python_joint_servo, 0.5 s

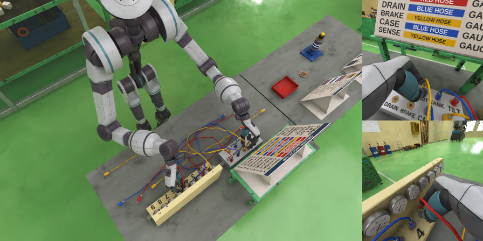R joints 25 20 -22 106 -12 -85 101, 719 -230 94, 50 23 -83, 38 -92 -3, 1, tips 20 43 154, 24 73 155, 9 56 79. L joints 26 27 -15 99 24 -61 62, 759 232 98, 28 -53 -80, -86 -51 4, 1, tips 21 -44 153, 24 -74 154, 9 -56 79. Torso joints 562. Base. Camera 1021 -468 1580, -38 30 -88, 62 78 0
right.servo_j([0.431, 0.345, -0.376, 1.855, -0.216, -1.483, 1.757])
right.gripper.move(0.001)
right.move_thumb(0.020, 0.043, 0.154)
right.move_index(0.024, 0.073, 0.155)
right.move_middle(0.009, 0.056, 0.079)
left.servo_j([0.462, 0.468, -0.257, 1.724, 0.412, -1.063, 1.090])
left.gripper.move(0.001)
left.move_thumb(0.021, -0.044, 0.153)
left.move_index(0.024, -0.074, 0.154)
left.move_middle(0.009, -0.056, 0.079)
torso.move(0.562)
base.move(0.000, 0.000, 0.000)

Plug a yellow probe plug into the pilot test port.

right.servo_j([0.419, 0.338, -0.375, 1.842, -0.228, -1.462, 1.773])
right.gripper.move(0.000)
right.move_thumb(0.023, 0.056, 0.150)
right.move_index(0.026, 0.061, 0.152)
left.servo_j([0.461, 0.460, -0.260, 1.710, 0.401, -1.062, 1.095])
left.gripper.move(0.000)
left.move_thumb(0.024, -0.054, 0.150)
left.move_index(0.025, -0.065, 0.151)
